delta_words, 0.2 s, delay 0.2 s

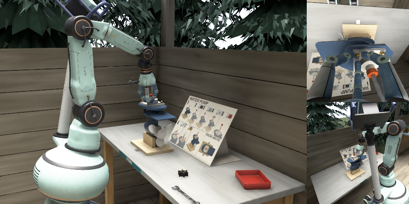R -26 311 1607, 7 98 19, 4 -20 98, 20, tips 0 -18 147, 16 9 147, -15 9 147. Base. Camera 1313, 0 20 98, 100 0 0

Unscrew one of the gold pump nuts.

R right 0 tipaway 3 cw 51 tipleft 10 open 1t500500500i500500500m499500500 B500500500
